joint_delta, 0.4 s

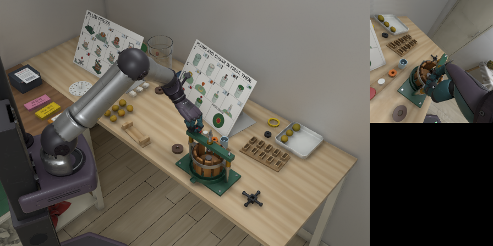R joints 4 49 34 94 105 -65 -52, 585 76 189, 1 1 -100, 49 -87 0, 8, tips 23 39 122, 24 55 124, 8 69 126, -10 43 55, -22 42 51. Torso joints 747. Base. Camera 6 -1048 1391, 32 66 -68, 90 -43 1

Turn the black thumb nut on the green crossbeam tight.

R488512495475548446546492t496522491i497490496m497477492r499500500l500500500 B500500500
